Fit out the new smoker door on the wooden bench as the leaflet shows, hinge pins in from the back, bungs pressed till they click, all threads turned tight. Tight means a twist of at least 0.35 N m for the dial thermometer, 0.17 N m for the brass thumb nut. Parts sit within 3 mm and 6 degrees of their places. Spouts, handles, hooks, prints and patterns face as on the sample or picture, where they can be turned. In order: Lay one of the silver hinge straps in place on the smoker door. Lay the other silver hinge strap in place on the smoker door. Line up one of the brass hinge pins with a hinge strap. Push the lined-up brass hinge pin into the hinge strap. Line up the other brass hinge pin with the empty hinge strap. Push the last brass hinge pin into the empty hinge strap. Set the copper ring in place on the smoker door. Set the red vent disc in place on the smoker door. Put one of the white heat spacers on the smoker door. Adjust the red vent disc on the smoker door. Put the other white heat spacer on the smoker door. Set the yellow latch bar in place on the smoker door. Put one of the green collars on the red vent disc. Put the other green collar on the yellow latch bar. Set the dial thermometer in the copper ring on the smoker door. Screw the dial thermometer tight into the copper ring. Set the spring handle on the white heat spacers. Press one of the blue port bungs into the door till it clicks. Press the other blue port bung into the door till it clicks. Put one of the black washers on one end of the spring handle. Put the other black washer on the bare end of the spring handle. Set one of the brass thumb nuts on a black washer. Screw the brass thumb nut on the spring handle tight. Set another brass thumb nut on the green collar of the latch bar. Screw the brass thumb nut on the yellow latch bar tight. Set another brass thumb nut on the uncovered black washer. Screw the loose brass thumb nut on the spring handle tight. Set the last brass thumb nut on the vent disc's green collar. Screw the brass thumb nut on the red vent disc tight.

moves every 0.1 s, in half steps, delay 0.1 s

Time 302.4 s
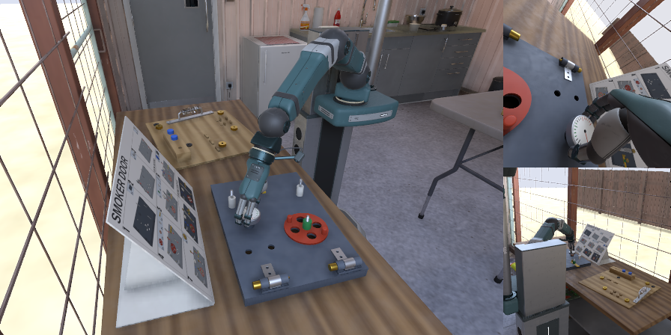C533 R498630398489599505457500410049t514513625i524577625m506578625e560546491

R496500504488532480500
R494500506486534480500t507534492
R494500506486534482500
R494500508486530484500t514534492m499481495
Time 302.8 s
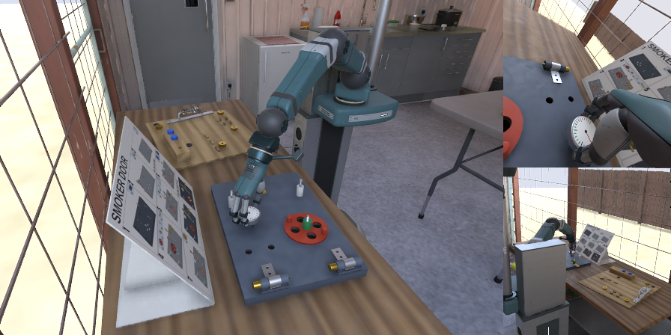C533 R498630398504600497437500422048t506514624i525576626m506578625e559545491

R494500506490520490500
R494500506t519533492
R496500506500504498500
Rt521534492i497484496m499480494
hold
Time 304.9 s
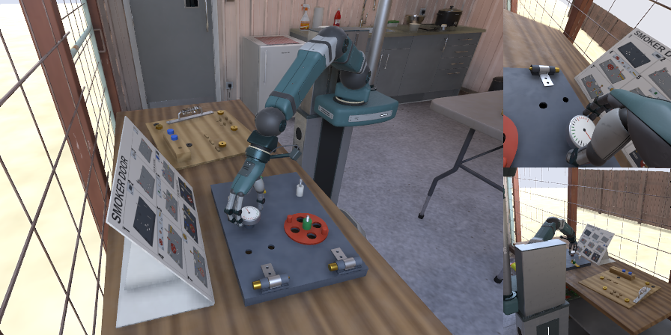C533 R498630398509599491428500430064t515508624i524586626m507586626e559544492

R500462500t500506500i500495500m500494500
R498440504502498502500t500512500i500489500m500488500
R496430512508490504500t500501500i500497500m500496500
R485442536528470510500t501509500i499496500m499496499
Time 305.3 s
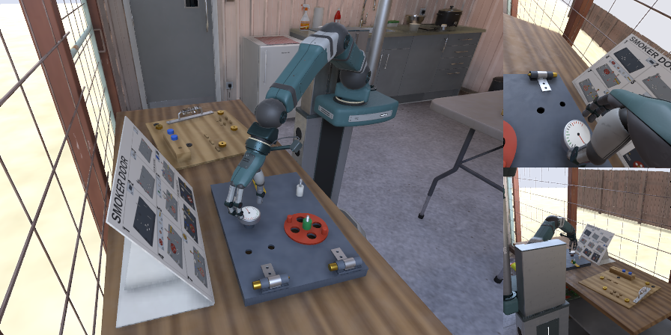C533 R498622399509599491429500430053t515513624i524581626m507580626e560541494

R475464566546446517500t500503500i500496500m500497500
R467484581552434517500m500496500
R466496587550430511500t500506499i500496499m500496499
R464502593550428507500t501518496i499491498m500491497
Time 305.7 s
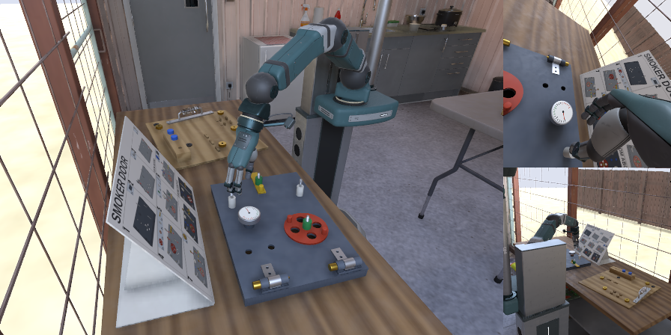C533 R492613412496598520457517411043t515518624i524576626m507575625e558539497

R464504595546426503500t500504500i500497500m500497500
R464504597542424497500t500495501i500502501m500503501
R464504599538424493500
R462504601534426489500
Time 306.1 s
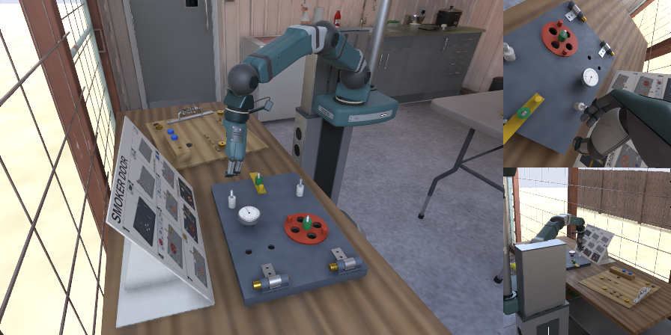C533 R483613436471584545514550415035t515523624i524573625m507573625e551542500

R462504601528432484500
R462506601520454486500
R462508599512478488500
R464514589506496494500
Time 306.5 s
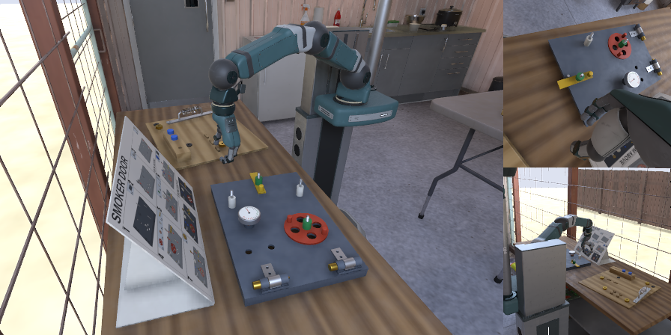C533 R474614458460580545551560438040t515520624i524574626m506575625e545541507

R471522572502508498500
R483526542
R494526516500504500500
R500518502
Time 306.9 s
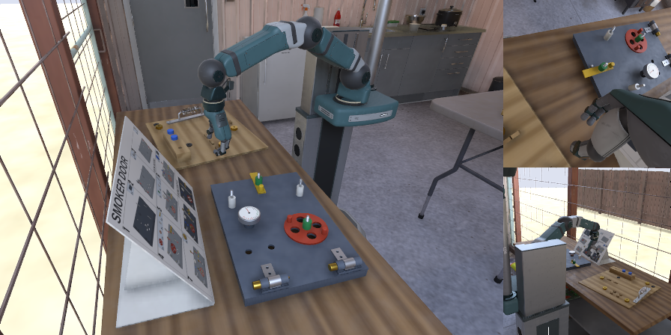C533 R469619471462580547550560438040t515520624i524574626m506575625e543540512

hold
hold
hold
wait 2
B495500500
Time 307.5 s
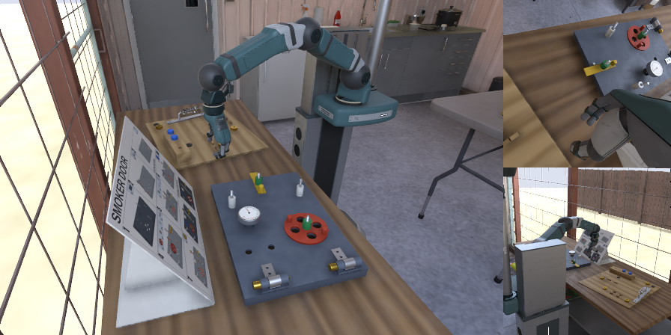C533 R469620471463580547550560438040t515520624i524574626m506575625e543541511

B487500500
B478500500
B470500500
B462500501
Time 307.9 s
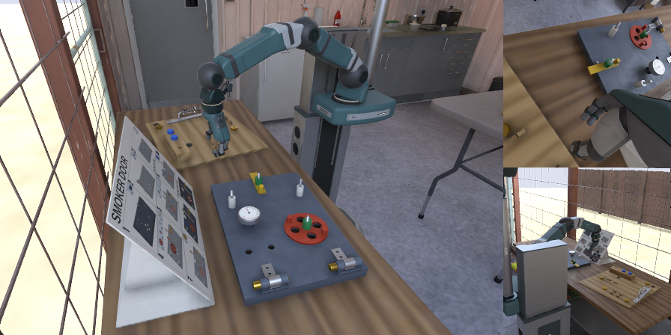C533 R467620478463580547550560438040t515520624i524574626m506575625e540541520

B454500501
B447500501
B442500501
B438500501
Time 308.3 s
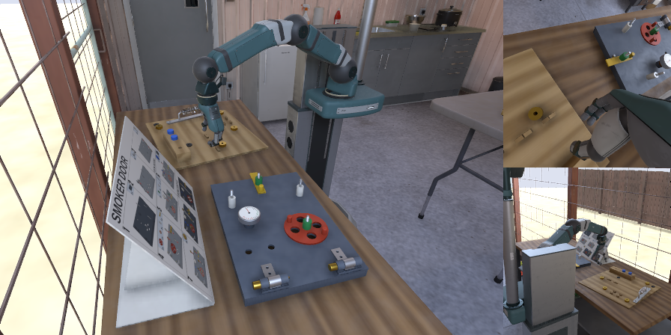C533 R462620494462580547550560438040t515520624i524574626m506575625e535541535

B435500501
B433500501
B432500501
B432500501
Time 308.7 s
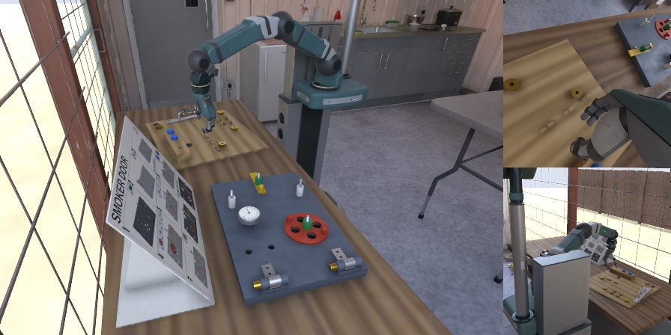C533 R451620525462580547550560438040t515520624i524574626m506575625e523541569

B434500501
B437500502
B440500502
B445500501
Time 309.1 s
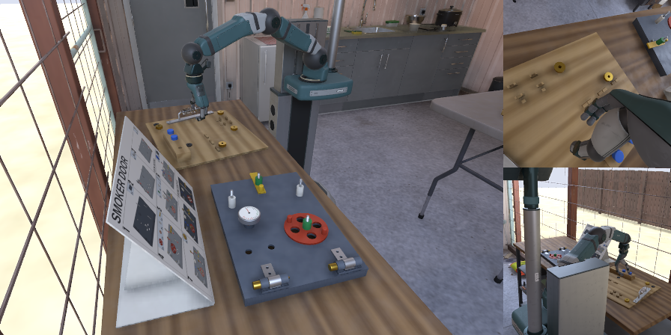C533 R442620551462580547550560438040t515520624i524574626m506575625e514541595

B451500501
B459500501
B466500500
B474500500
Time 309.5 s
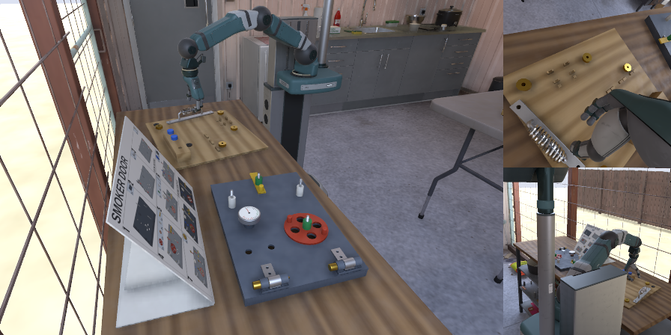C533 R436620569462580547551560438040t515520624i524574626m506575625e509541610

B483500500
B492500500
hold
hold
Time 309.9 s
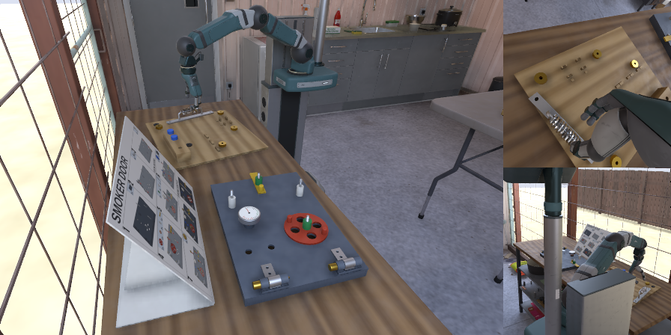C533 R434620577462580547551560438040t515520624i524574626m506575625e507541618

hold
hold
R498508510500502500500
R494518520500506500500
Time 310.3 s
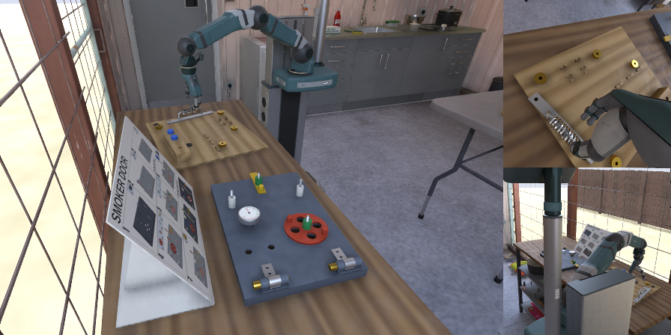C533 R434620577462580547550560438040t515520624i524574626m506575625e507540618

R489532532500508500500
R487542536500508500500
R492544526500506500500
R498542510
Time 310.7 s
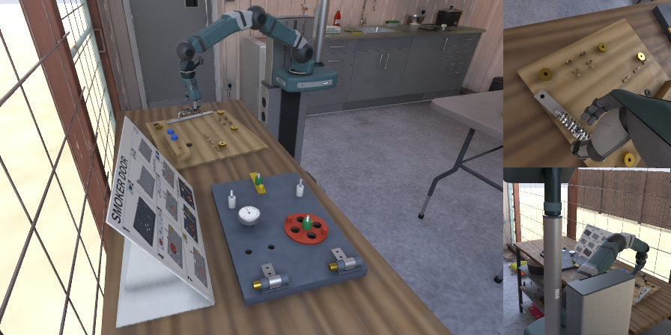C533 R432628583465580549547560435040t515520624i524574626m506575625e504542620

R500532500
R500520500
R500508500
hold
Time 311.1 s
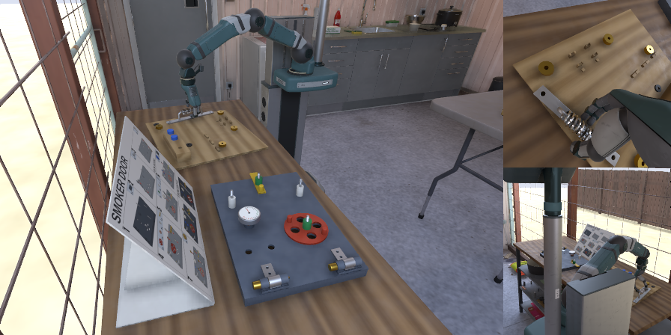C533 R432634584465580549547560435040t515520624i524574626m506575625e503544620

Rt500505500i500494500m500495500
R500500500
Rt500505500i500494500
Rt500504500i500494500m500495500
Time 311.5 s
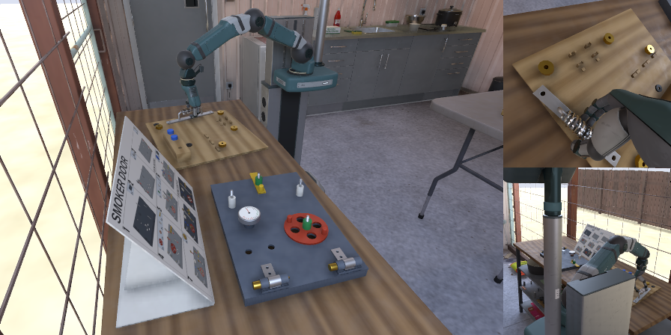C533 R432634584465580549547560435033t515523624i524570626m506571625e503544620

Rt500504500i500494500
Rt500504500i500494500m500495500
Rt500499500i500499499m500495500
Ri500499499m500495500
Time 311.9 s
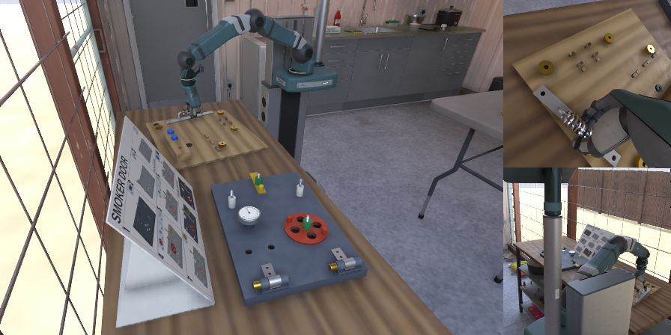C533 R432634584465580549547560435024t516527625i524565626m506566625e503544620

Rt500505499i500495499m500499500
Rt501513497i499492498m500497498
Rt501520494i498489497m499494496
Rt502522494i498489497m499492497
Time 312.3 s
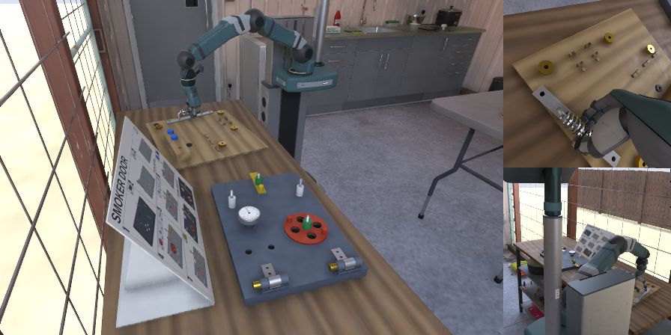C533 R431634584465580549547560435022t515526624i524563626m507564625e503544620

Rt502520494
hold
Ri498488496
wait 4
R502498500
hold
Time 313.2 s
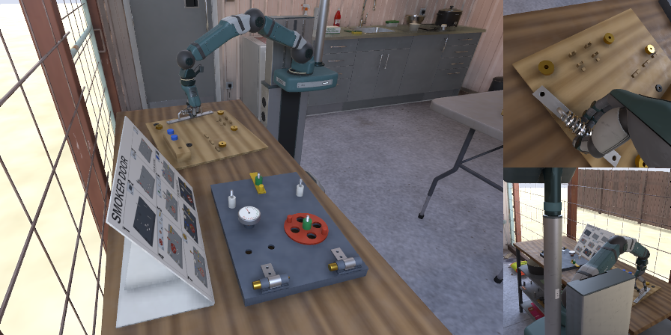C533 R432634584465580549547560435021t515528624i523563626m506564625e503544620

hold
hold
R500490498
R500476498500502500500
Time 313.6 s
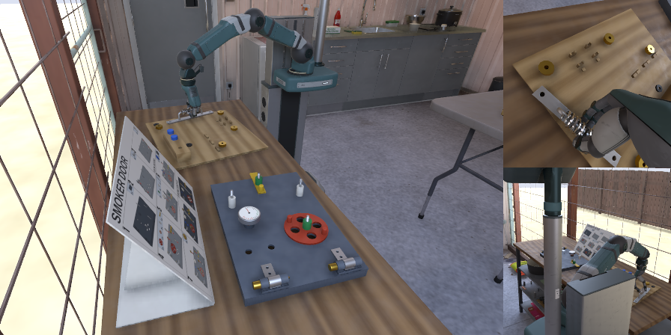C533 R432634584465580549547560435021t515528624i523563626m506564625e503543620

R504452496500506500500
R508430490500512500500
R518418478500522500500
R531418467500530500500
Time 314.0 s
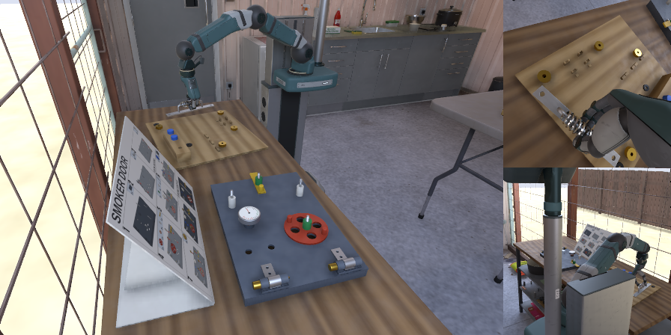C533 R434620581470580552540560431021t515528624i523563626m506564625e506539620

R547440451500530500500
R561468437500526500500
R571488427500524500500
R573496427500520500500
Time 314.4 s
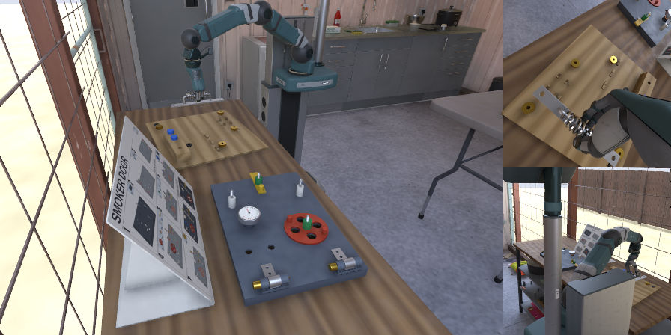C533 R445612571480580557526560425021t515528624i523563626m506564625e511536617

R571498429500516500500
R571498429500510500500
R567498435500502500500m500492496
R559498443500496500500
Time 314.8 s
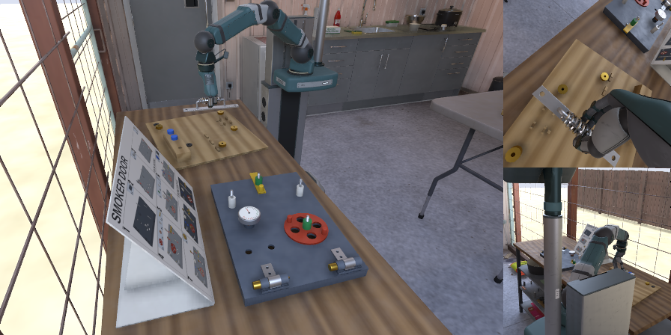C533 R463612553486580559519560423021t515528624i523563626m506564625e519535608

R543498461500494500500
R524498476
R510498490500498500500
R504498498
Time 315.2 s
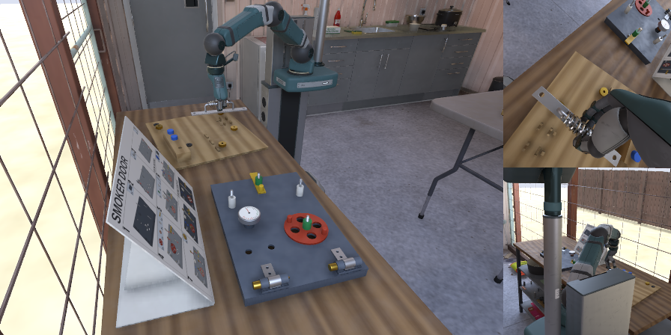C533 R469612547485580558521560423021t515528624i523563626m506564625e522536606

R502498500
hold
hold
B504500500
B512500500
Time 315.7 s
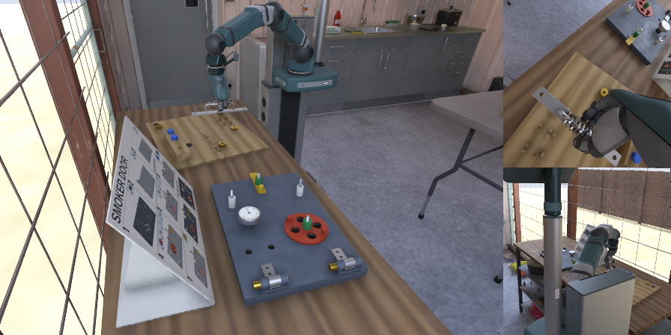C533 R469612547484580558521560423021t515528624i523563626m506564625e522536605

B520500500
B528500500
B535500500
B542500500
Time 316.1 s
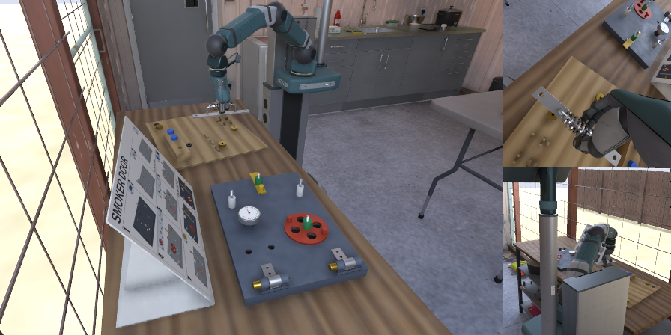C533 R472612539484580558522560423021t515528624i523563626m506564625e525536598

B549500500
B555500501
B559500501
B563500500
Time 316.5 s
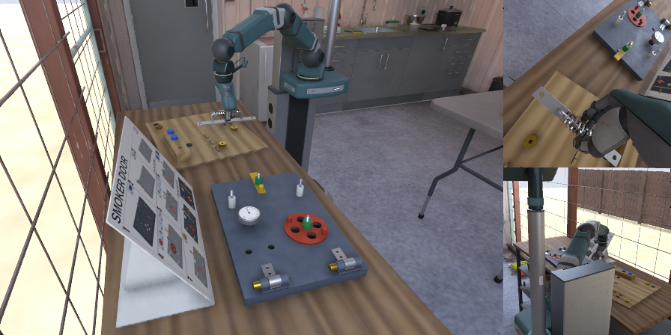C533 R479612519484580558522560423021t515528624i523563626m506564625e532536578

B566500500
B568500500
B569500500
B569500500
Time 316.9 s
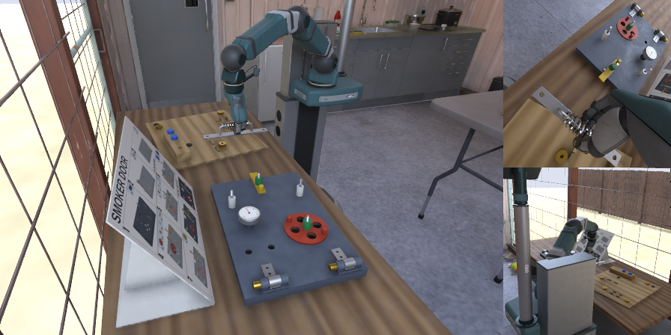C533 R490612488484580558522560423021t515528624i523563626m506564625e544536543

B568500501
B567500501
B564500500
B560500500
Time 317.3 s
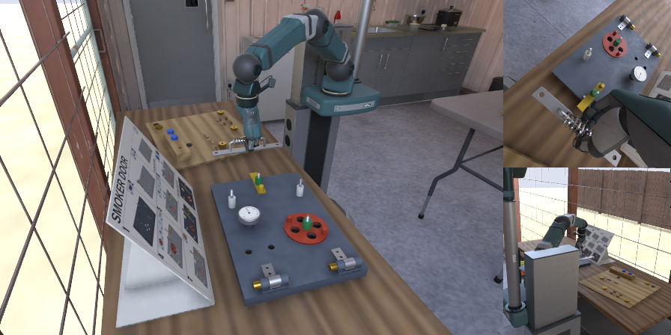C533 R499612463484580558522560423021t515528624i523563626m506564625e552536522

B555500500
B550500500
B544500500
B537500500
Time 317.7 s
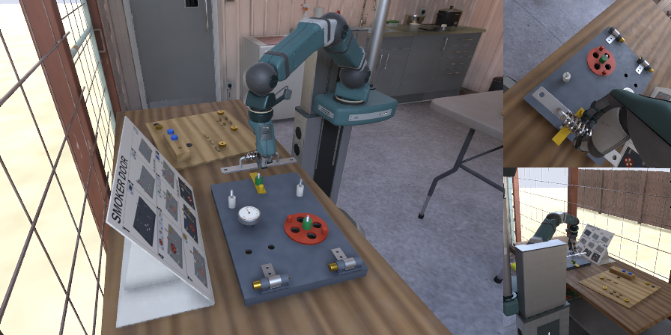C533 R508612437484580558522561423021t515528624i523563626m506564625e562536494

B530500500
B522500500
B514500500
hold
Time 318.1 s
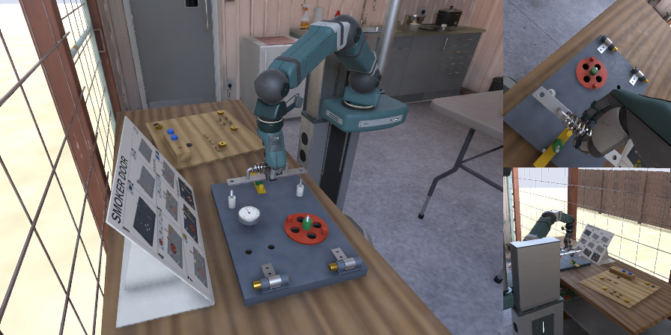C533 R512612426484580558522561423021t515528624i523563626m506564625e565536484

hold
hold
hold
hold
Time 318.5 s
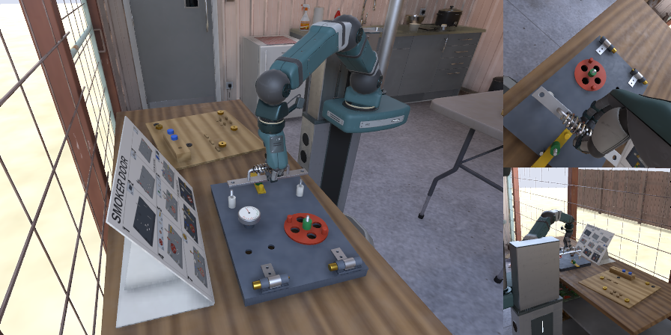C533 R512612426484580558522560423021t515528624i523563626m506564625e565536484

R498504496500502500500
R496508494500504500500
R498510494
R500508496
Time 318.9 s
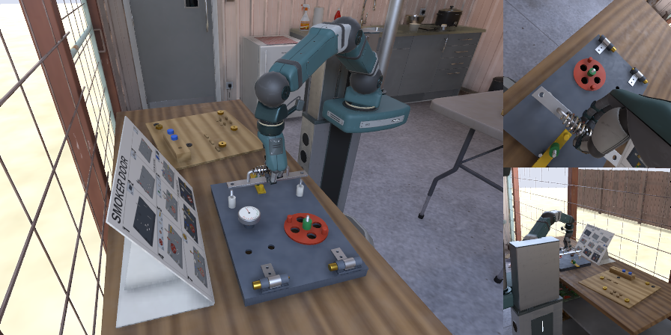C533 R512614424485580559520561423021t515528624i523563626m506564625e564538483

R500504498
hold
hold
hold
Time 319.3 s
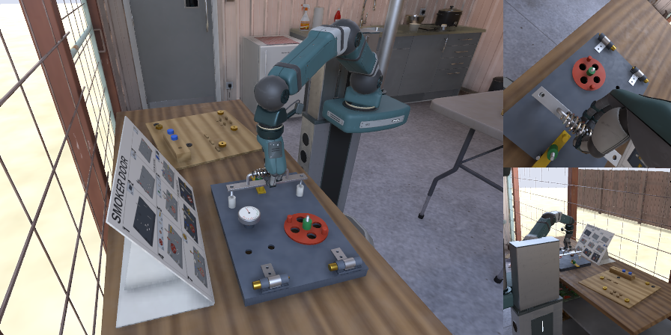C533 R511615424485580559520561423021t515528624i523563626m506564625e564538483

hold
hold
R502498502
hold
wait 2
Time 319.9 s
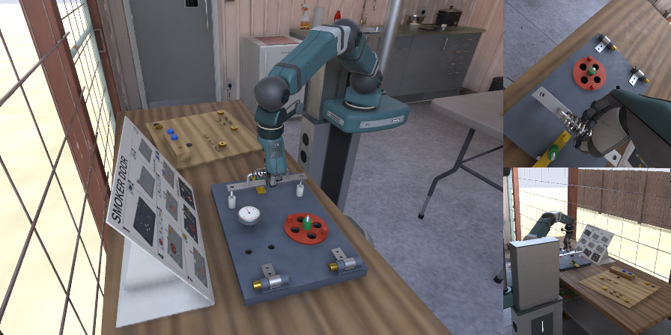C533 R512615424485580559520561423021t515528624i523563626m506564625e564538483

R500502500
R500506500
R500508500
R502508500
hold
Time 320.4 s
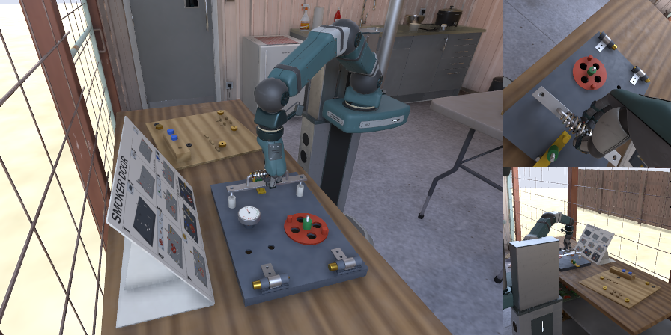C533 R511617424485580559520561423021t515528624i523563626m506564625e564539483

hold
hold
R502510500
R502522500
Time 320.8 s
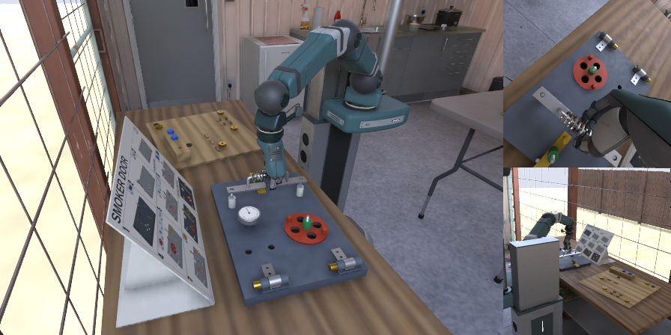C533 R512618424485580559520560423021t515528624i523563626m506564625e564539482

R502522500
R502518500t502515496i499491498m500493497
Rt501505499i500498500m500498500
Rt500499500i500503500m500502501
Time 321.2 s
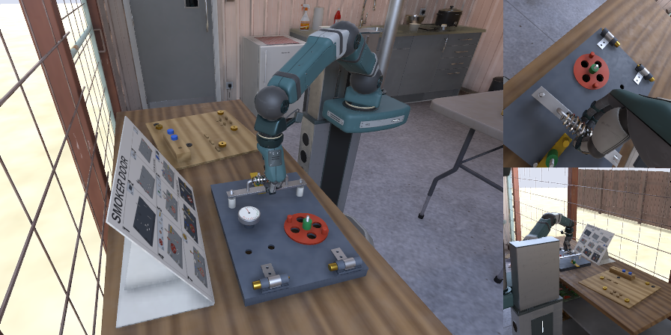C533 R512622424485580559520560423019t515528624i523561625m506562624e564540482

Rt500496500i500506500m500505501
Rt500493500i500506500m500506500
Rt500492500i500509500m500508500
Rt500496500i500506500m500505500
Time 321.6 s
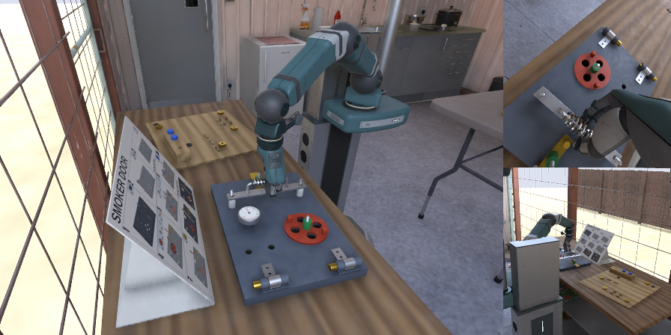C533 R512622424485580559520560423028t515525624i523567626m506567625e564540482

hold
hold
Ri500499500
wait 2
R500482500
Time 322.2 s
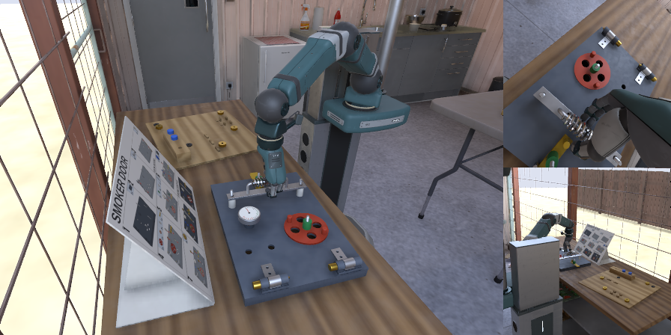C533 R512622424485580559520561423037t515521624i523572626m506572625e564540482

R496464504500502500500i500499500
R482454520496512502500t501505499i500496499m500498499
R465456537492522506500t501512498i500493498m500494498
R445472557490534508500t501509499i500495499m500495499
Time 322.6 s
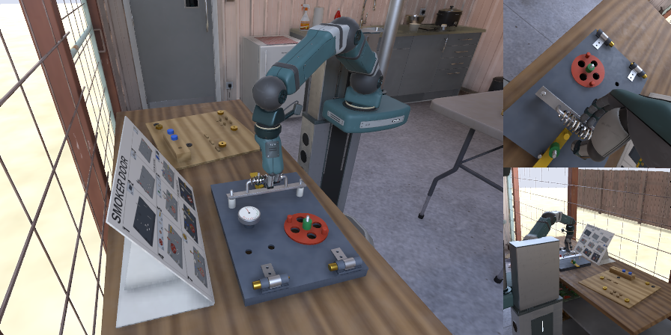C533 R509615426487581558515559421034t515523624i523570625m507575625e564537484

R429492577488544510500t500504500i500498500
R425498579486548512500t499494501i500504501m500501501
R427498577484548512500
R427498577484548512500t500495501m500502501
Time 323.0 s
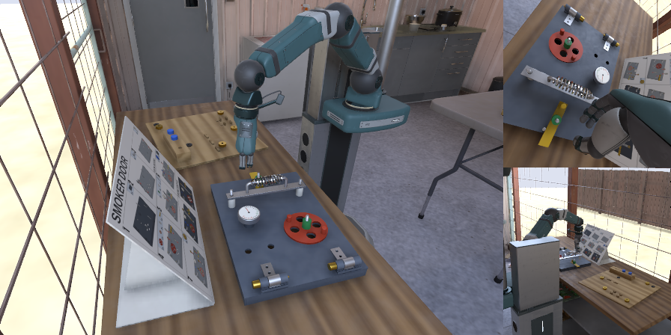C533 R495613442499586552483551416027t515527623i523569625m506569624e561529495

R425498579484548512500t500498501
R425498581484546512500
R427498581484544512500
R427498581484544512500
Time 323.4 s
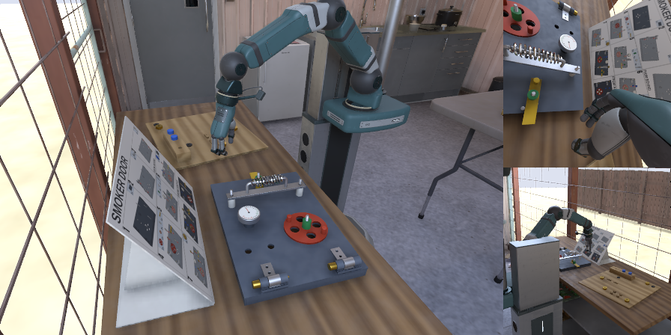C533 R477612461509592538445536425032t515524625i523570625m506570625e557524508

R425498581484544514500
R427498581484544514500
R429500581482544514500
R429500583482542514500
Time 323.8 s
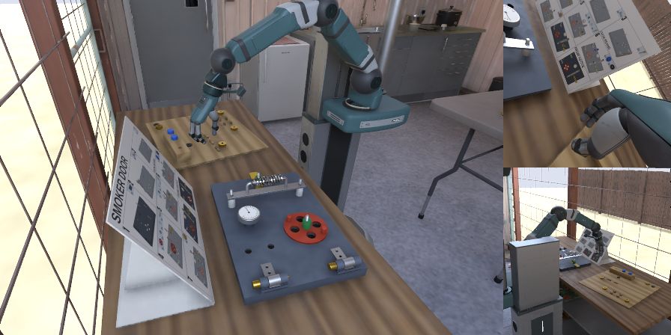C533 R461612477510597521419521445032t515524625i523570625m506570625e553524516

R429500583484540514500
R429502581484538514500
R429504581486536514500
R429508581488530512500
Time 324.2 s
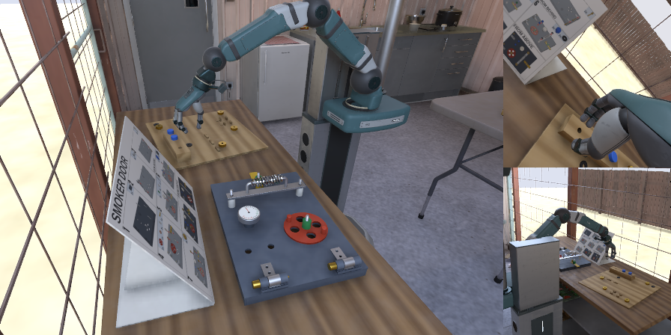C533 R445613494505600506405507469032t515524625i523570625m506570625e548526524

R431512579490526510500
R437516573494522506500
R443518563496516504500
R459514545498510504500
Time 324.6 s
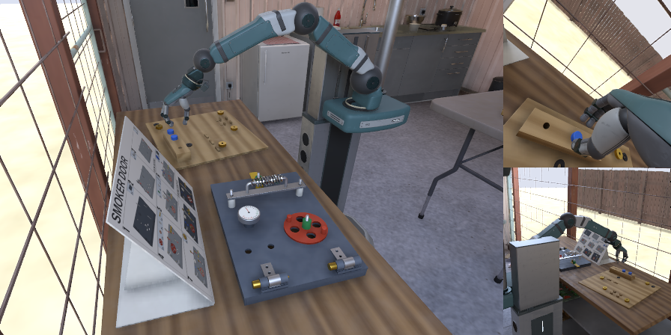C533 R432616508501600500401501484032t515524625i523570625m506570625e543532528

R476510528500504502500
R490504514
hold
hold
